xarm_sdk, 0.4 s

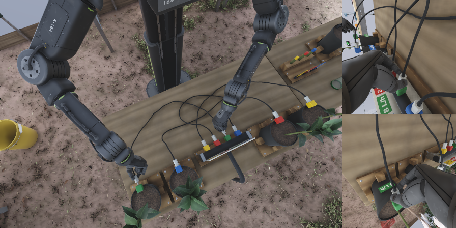R 538 -403 153, 70 -43 -57, -2 79 -61, 3, tips 13 28 104, 13 50 105, 6 38 52, -9 36 47, -18 35 43. L 515 21 75, 69 12 -72, 1 98 17, 2, tips 13 -29 104, 14 -50 105, 5 -38 52, -9 -36 47, -18 -35 43. Base. Camera 548 -242 809, -26 10 -96, 42 91 -2
right.set_servo_cartesian([538.0, -403.2, 152.6, -133.0, 32.9, -148.4])
right.set_gripper_position(36)
right.move_thumb(13.0, 28.1, 104.1)
right.move_index(13.3, 49.7, 105.0)
right.move_middle(5.8, 38.4, 52.4)
right.move_ring(-8.7, 35.8, 47.2)
right.move_little(-18.3, 34.9, 42.6)
left.set_servo_cartesian([515.0, 21.2, 74.8, 166.5, 42.5, 170.4])
left.set_gripper_position(25)
left.move_thumb(13.5, -29.0, 104.2)
left.move_index(14.0, -50.4, 105.1)
left.move_middle(5.4, -37.6, 52.3)
left.move_ring(-8.7, -35.7, 47.2)
left.move_little(-18.5, -35.2, 42.7)
base.move(0.0, 0.0, 0.0)

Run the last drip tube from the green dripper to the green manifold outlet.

right.set_servo_cartesian([545.1, -403.3, 152.8, -133.0, 32.9, -148.4])
right.set_gripper_position(0)
right.move_thumb(13.4, 46.2, 97.1)
right.move_index(16.2, 32.0, 97.2)
right.move_middle(5.7, 38.4, 52.3)
right.move_ring(-9.0, 35.2, 46.9)
right.move_little(-17.7, 34.1, 43.2)
left.set_servo_cartesian([522.4, 21.2, 74.6, 166.5, 42.4, 170.4])
left.set_gripper_position(0)
left.move_thumb(13.6, -46.9, 97.3)
left.move_index(16.6, -32.9, 98.1)
left.move_middle(5.4, -37.6, 52.2)
left.move_ring(-9.0, -35.1, 47.0)
left.move_little(-18.2, -35.2, 42.6)
